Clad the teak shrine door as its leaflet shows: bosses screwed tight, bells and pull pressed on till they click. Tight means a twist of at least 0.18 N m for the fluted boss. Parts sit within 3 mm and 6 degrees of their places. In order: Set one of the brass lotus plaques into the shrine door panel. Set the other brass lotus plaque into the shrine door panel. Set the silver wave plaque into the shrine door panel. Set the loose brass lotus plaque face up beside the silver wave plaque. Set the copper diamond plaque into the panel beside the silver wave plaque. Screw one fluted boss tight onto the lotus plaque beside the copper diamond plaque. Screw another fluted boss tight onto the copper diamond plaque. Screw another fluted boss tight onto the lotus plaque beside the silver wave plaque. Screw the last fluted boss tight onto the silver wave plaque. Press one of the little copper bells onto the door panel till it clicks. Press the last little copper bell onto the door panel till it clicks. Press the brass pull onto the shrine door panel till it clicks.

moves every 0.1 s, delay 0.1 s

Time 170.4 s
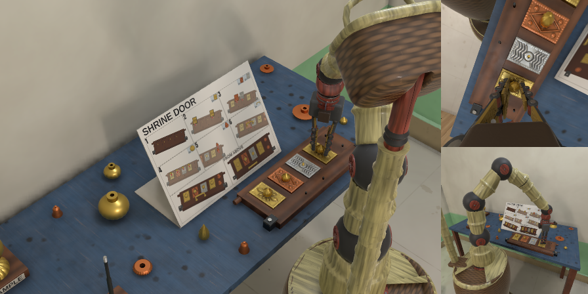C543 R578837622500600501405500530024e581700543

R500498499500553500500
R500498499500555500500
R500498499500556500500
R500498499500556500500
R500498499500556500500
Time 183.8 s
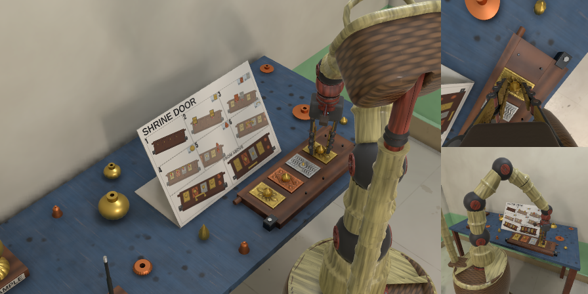C543 R578837622500600500600500493033e581701544

R501499498500446500500
R501498499500447500500
R500498499500447501500
R500499499500447501500
R501499499501447500500
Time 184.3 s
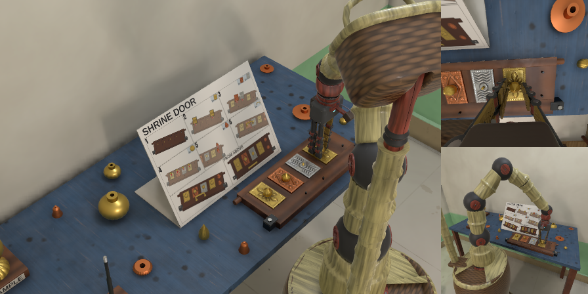C543 R578837622500600500554500584033e581701544

R501498499501446500500
R500498499500446500500
R500498499500447500500
R500499499500447500500
R500499499501447500500
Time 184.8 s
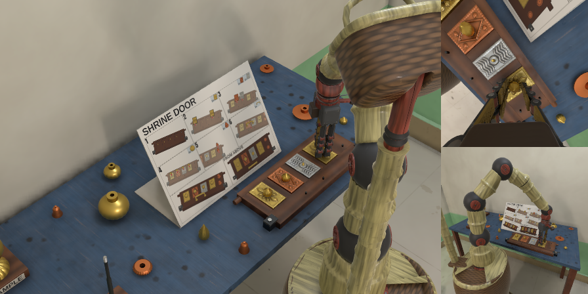C543 R579837622501600500470500595033e581701544

R500498499501447501500
R500498498500450501500
R500498499500468500500
R500499499500487500500
hold
